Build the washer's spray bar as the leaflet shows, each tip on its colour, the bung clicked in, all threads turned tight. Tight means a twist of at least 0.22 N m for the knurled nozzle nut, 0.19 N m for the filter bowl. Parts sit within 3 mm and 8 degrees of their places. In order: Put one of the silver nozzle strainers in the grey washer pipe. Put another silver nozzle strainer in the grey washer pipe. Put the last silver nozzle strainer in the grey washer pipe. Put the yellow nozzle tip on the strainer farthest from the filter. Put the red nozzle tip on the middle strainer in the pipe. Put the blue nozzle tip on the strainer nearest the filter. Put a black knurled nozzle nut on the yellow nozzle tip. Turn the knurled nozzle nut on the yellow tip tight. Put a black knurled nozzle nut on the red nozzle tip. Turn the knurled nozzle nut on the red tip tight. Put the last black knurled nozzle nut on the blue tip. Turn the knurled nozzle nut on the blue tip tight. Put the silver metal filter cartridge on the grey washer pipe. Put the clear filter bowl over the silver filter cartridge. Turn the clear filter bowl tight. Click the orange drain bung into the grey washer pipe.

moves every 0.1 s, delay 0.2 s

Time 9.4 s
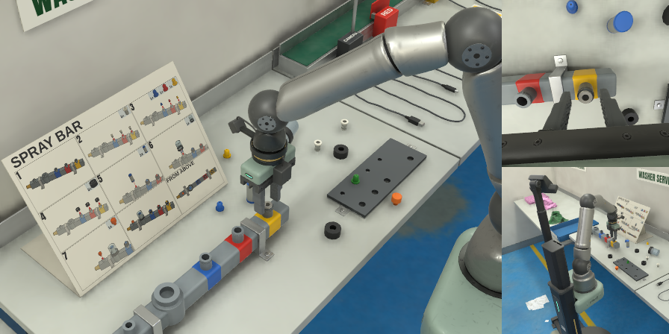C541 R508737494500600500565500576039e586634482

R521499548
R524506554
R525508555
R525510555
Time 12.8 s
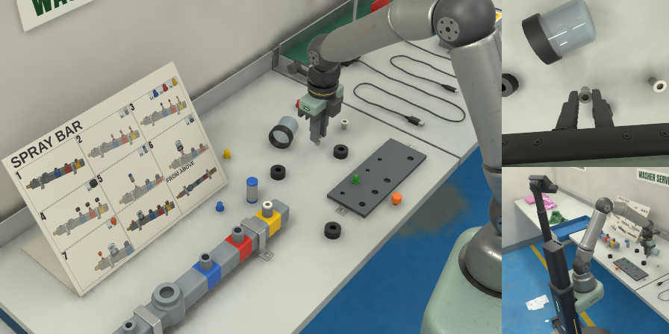C541 R539749562500600500565500576018e590638505

R473482449
R471489446
R471490446
R471491446
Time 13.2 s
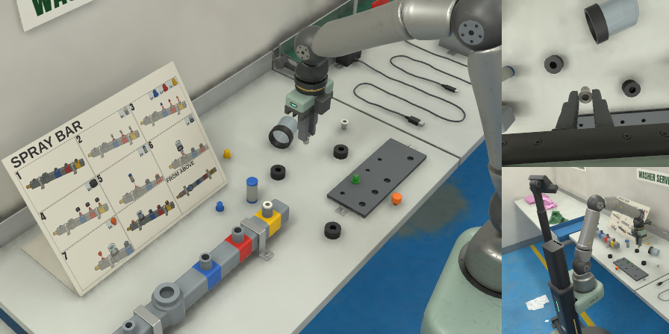C541 R531735546500600500565500576018e593633495

R471491446
R471491447
R471492446
R470492446
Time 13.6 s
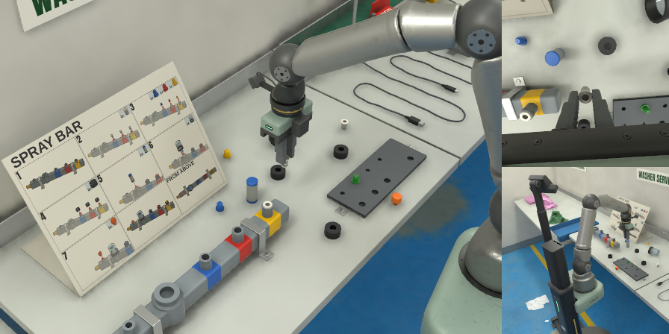C541 R516730519500600500565500576018e592633487

R471492446
R471493446
R473497449
R480504463
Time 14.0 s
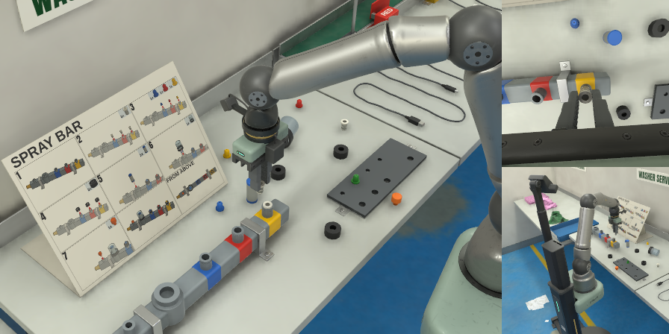C541 R503726494500600500565500576018e586634482

R488510478
R495508491
hold
hold
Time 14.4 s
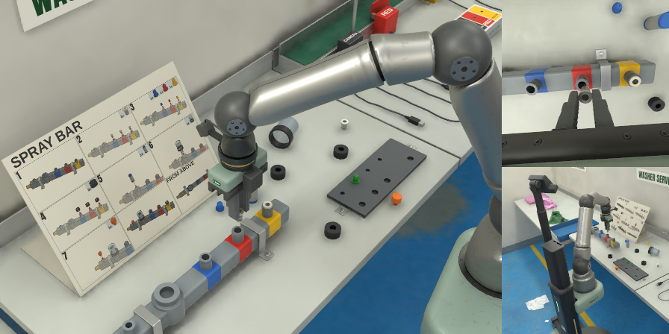C541 R494727477500600500565500576018e579638477

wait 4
R500500501
hold
hold
hold
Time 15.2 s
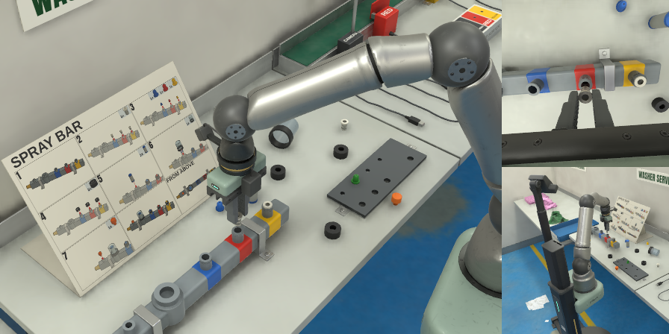C541 R494728477500600500565500576018e579638477

R500503500
R500507500
R500510499
R500512499
R500514500
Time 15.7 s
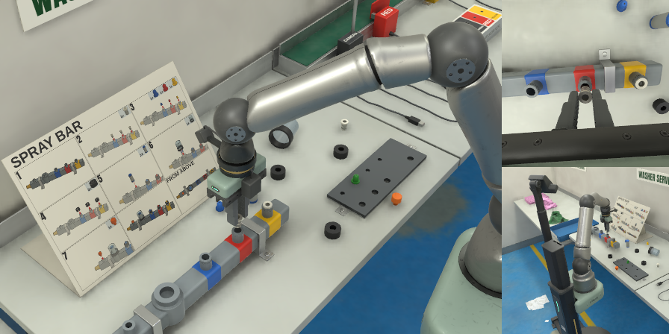C541 R494730477500600500565500576018e578638477

R500513500
R501510500
R500507500
hold
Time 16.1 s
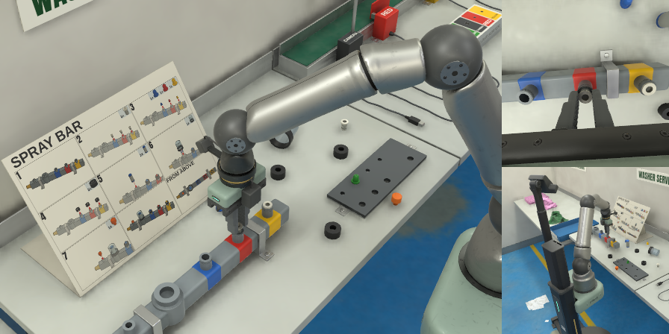C541 R494736477500600500565500576018e576639477

hold
hold
R500500500500500500521
hold
hold
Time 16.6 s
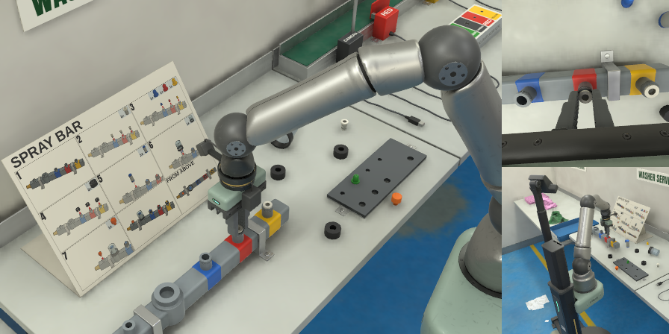C541 R494737477500600500565500576018e576640477

hold
hold
hold
R504490506
R509481515
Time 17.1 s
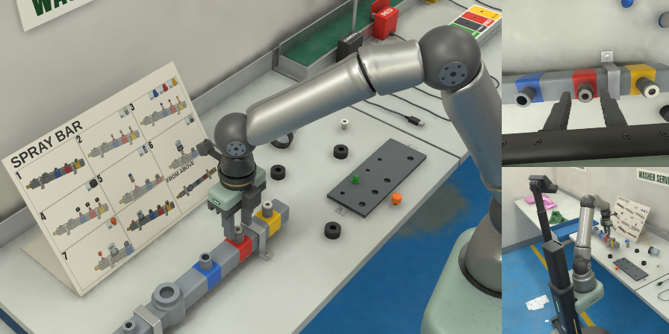C541 R494737477500600500565500576039e576640477

R519483531
R526492545
R530498551
R530501551
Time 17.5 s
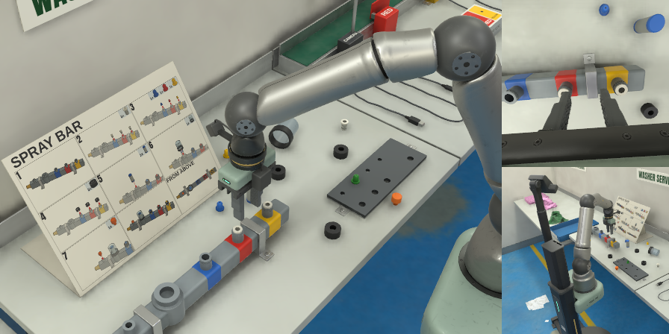C541 R498732484500600500565500576039e581637479

R531503551
R531504551
R530503551
R530503551
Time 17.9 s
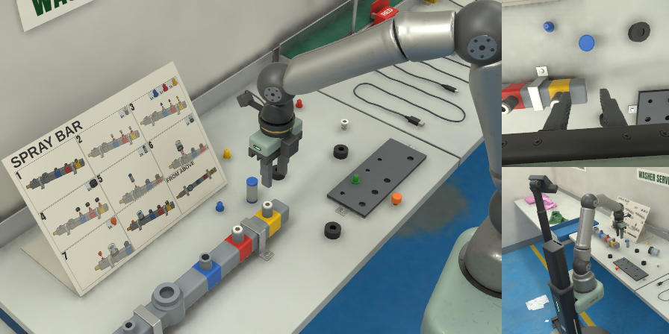C541 R514732510500600500565500576039e590633485

R531503550
R531503551
R530503551
R530503551
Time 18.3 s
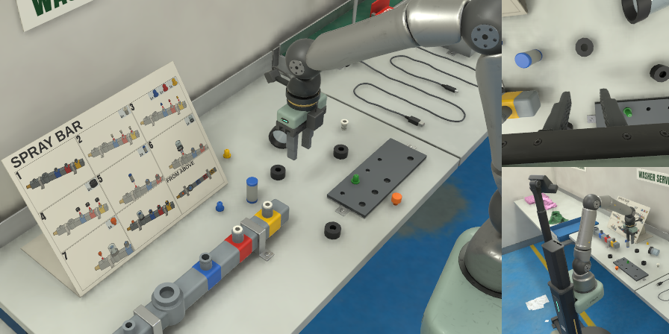C541 R526733530500600500565500576039e595632490

R531503551
R531504551
R530505551
R530507551
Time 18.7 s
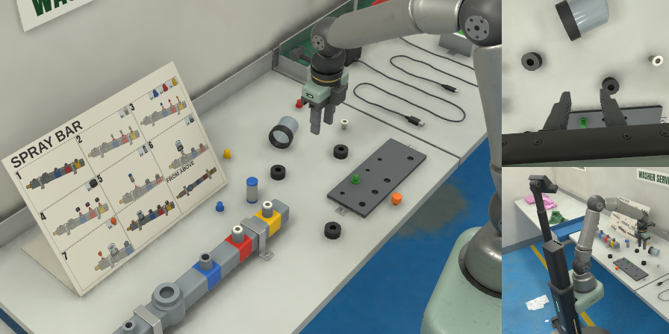C541 R541735556500600500565500576039e597633497

R529514548
R526521543
R516524527
R506524510
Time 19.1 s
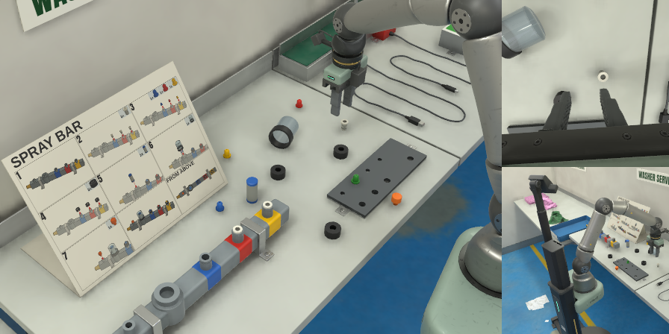C541 R554740578500600499565500576039e596637508

R500515501
hold
hold
hold
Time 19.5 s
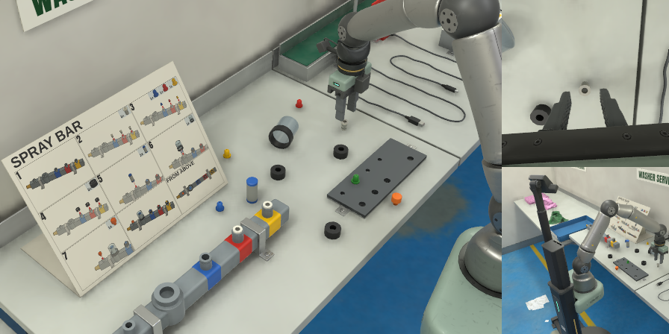C541 R557748583500600500565500576039e594641515

R500506500
R500513500
R500514500
R500512500
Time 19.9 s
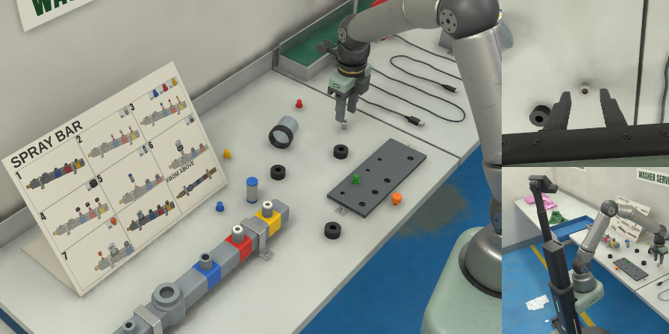C541 R557750583500600500565500576039e593641516

R500507500
hold
hold
R500500500500500500476
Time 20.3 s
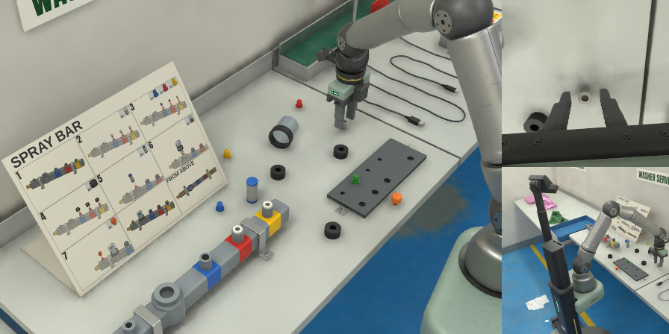C541 R557754583500600500565500576039e592643518

hold
hold
hold
R500497500
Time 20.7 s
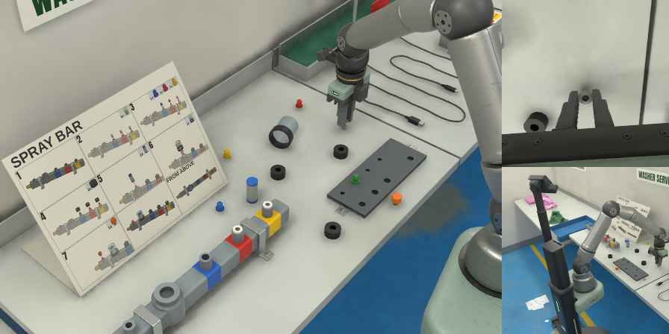C541 R557754583500600500565500576018e592643518

R500485499
R498473496
R489466484
R480465470
R474473458
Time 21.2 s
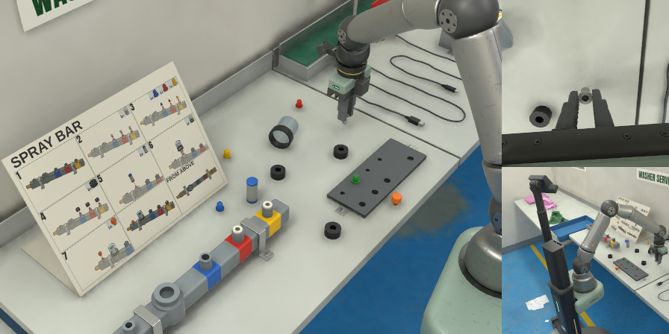C541 R557749582500600500565500576018e594640515

R470484453
R468491451
R468493451
R469495451
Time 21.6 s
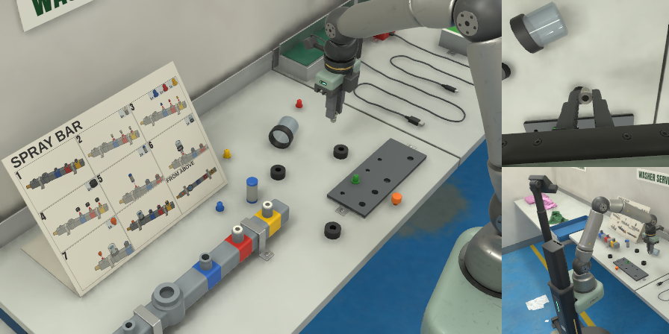C541 R548736568500600500565500576018e596635502

R469495451
R468494450
R468494450
R468494451
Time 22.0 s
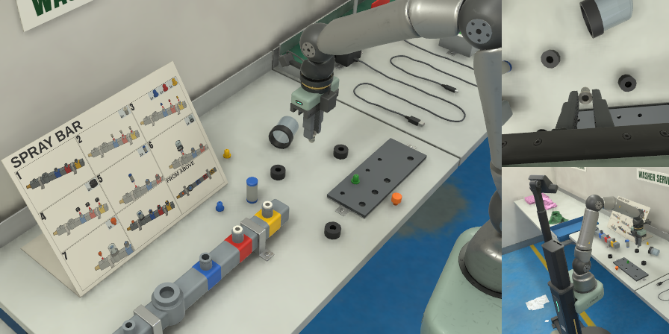C541 R534733546500600500565500576018e596632494

R469495451
R469495451
R468494451
R468495450
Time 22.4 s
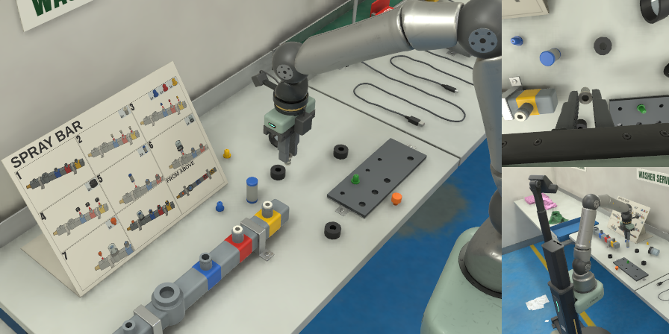C541 R518730520500600500565500576018e592633488

R468495450
R468494451
R468494451
R469495451
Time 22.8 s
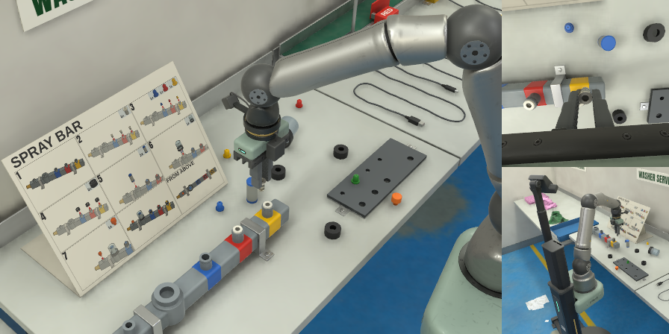C541 R505728501500600500565500576018e586635483

R469496450
R468497451
R470500453
R478507466
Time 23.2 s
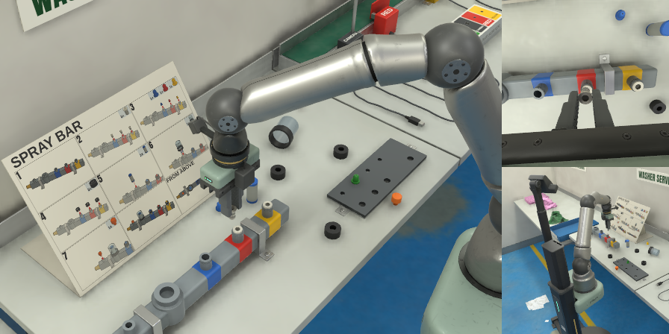C541 R491725479500600500565500576018e575640477

R488511481
R495508492
hold
hold
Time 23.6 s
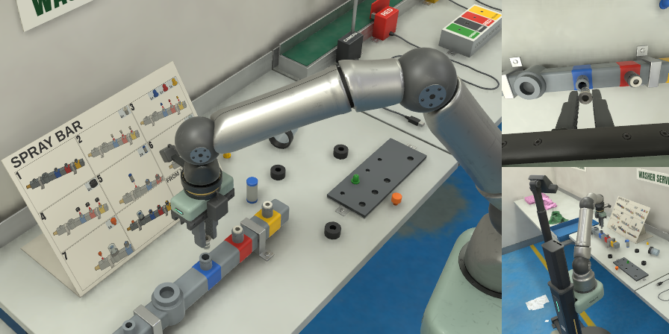C541 R479728460500600500565500576018e566646471

R500500501
hold
R500503501
R500507501
R500511500
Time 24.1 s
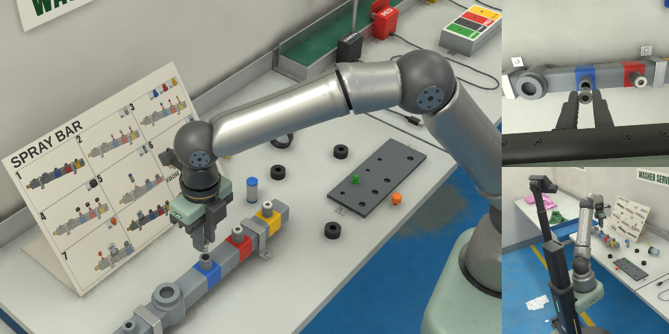C541 R479728460500600500565500576018e566647471

R500512500
R500513500
R500513500
R500510500
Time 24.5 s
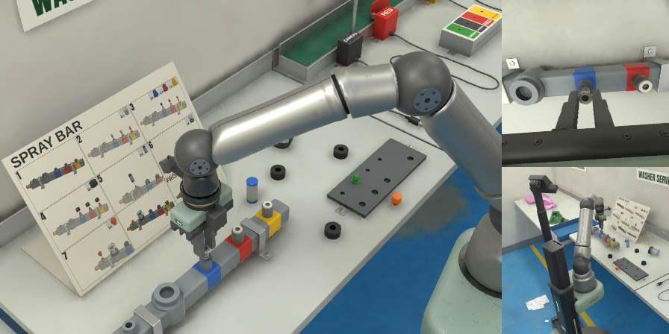C541 R479733460500600500565500576018e565648471

R500507500
hold
hold
hold
